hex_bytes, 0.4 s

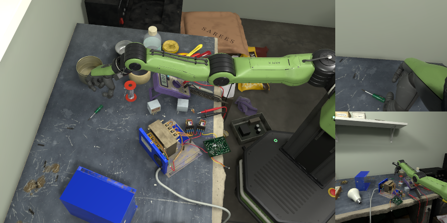R -189 913 660, -17 94 -30, -86 1 50, 15, tips 17 25 106, 17 68 107, 6 43 74, -10 40 66. Camera 1737, 5 84 55, 100 -5 0

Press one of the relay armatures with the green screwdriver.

8167E1A4280A81D7E4DB680D7F0807803811814800800800800800811
